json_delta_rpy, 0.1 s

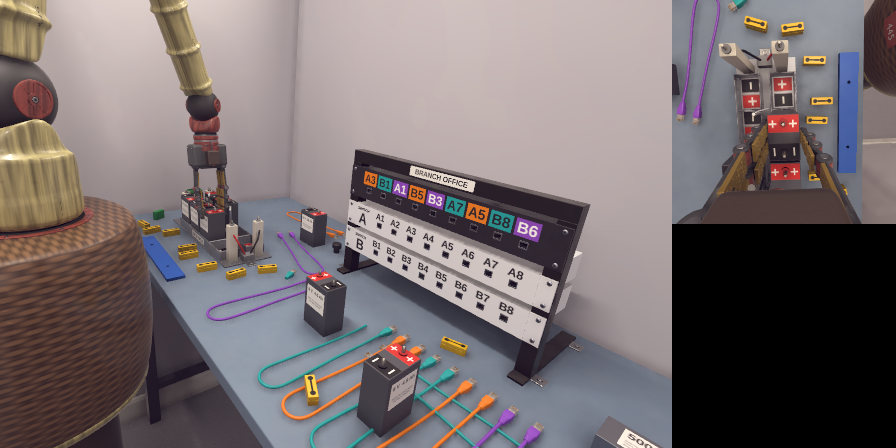R 461 149 102, -1 -12 -99, -98 17 -1, 46. Base. Camera -89 -748 440, 73 60 -33, 65 -75 9

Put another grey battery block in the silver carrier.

{"arm": {"grip": 0.25}}
